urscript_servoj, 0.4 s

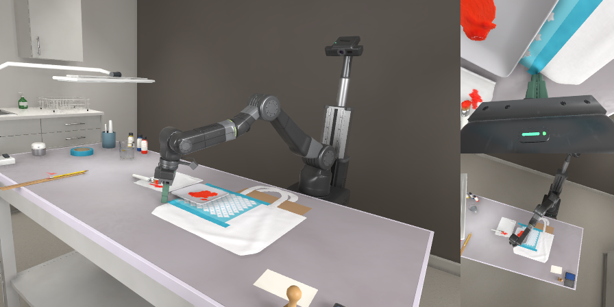R joints 18 66 36 -3 73 33, 736 -302 14, 7 -8 -99, 77 64 1, 0. Torso joints 453. Camera 1458 489 450, -79 -57 -23, -59 80 7
servoj([0.3177, 1.1454, 0.6287, -0.0522, 1.2744, 0.5686])
rq_move(255)
set_torso([0.453])

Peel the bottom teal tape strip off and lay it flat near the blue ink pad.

servoj([0.3179, 1.1460, 0.6298, -0.0566, 1.2762, 0.5695])
